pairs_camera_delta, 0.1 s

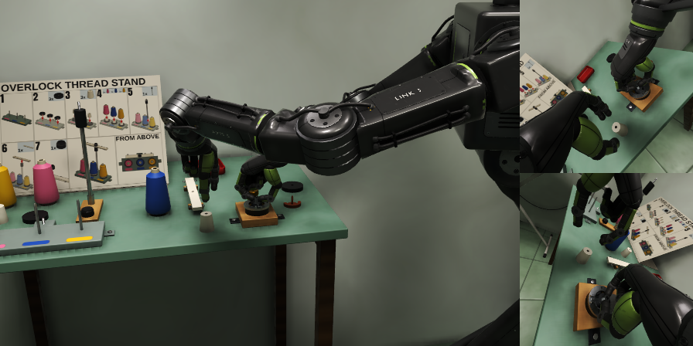R -9 66 1255, -7 93 36, -96 -17 25, 1, tips 18 34 106, 19 56 108, 7 45 63, -11 43 56, -22 42 51. L -109 35 1165, 3 94 35, -8 35 -93, 41, tips 15 -19 124, 23 -75 125, 6 -75 126, -10 -40 66, -21 -39 59. Base. Camera 1332, -1 -94 -34

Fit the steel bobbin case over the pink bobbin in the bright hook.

R: position x=+1 y=+6 z=+2 rotation rx=+0.0 ry=+0.1 rz=+0.0 grip=-1 thumb thumb_x=+0 thumb_y=+4 thumb_z=-2 index index_x=+1 index_y=-5 index_z=-3 middle middle_x=+0 middle_y=+0 middle_z=+0 ring ring_x=+0 ring_y=+0 ring_z=+0 little little_x=+1 little_y=-1 little_z=+1 | L: position x=+0 y=+0 z=+0 rotation rx=-0.1 ry=+0.0 rz=+0.0 grip=-1 thumb thumb_x=+0 thumb_y=+0 thumb_z=+0 index index_x=+0 index_y=+0 index_z=+0 middle middle_x=+0 middle_y=+0 middle_z=+0 ring ring_x=+0 ring_y=+0 ring_z=+0 little little_x=+1 little_y=+0 little_z=-1 | base forward=+0 left=+0 turn_left=+0.0
